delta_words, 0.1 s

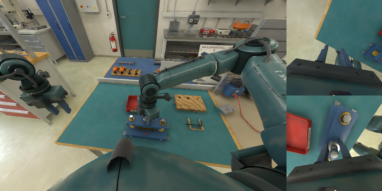R 18 410 247, 0 100 -1, 47 0 -88, 35. L -350 339 244, 0 100 1, 98 0 18, 38. Base. Head -10 45. Camera 520, 0 71 71, 100 0 0

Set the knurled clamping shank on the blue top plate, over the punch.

R right 1 up 2 away 1 cw 3 close 34 L up 1 tipaway 0 B500500500
